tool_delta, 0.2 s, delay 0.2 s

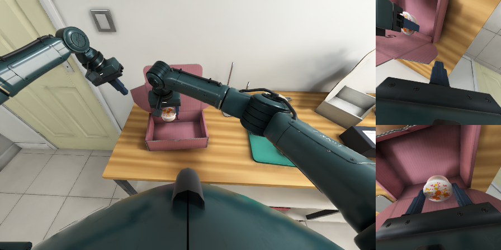R -83 422 442, 0 97 25, -100 2 -8, 66. L -252 339 476, 33 93 17, -94 35 -7, 0. Base. Head 0 49. Camera 535, 0 75 66, 100 0 0

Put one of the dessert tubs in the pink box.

R515522570500500500497 L500500500 B500500500
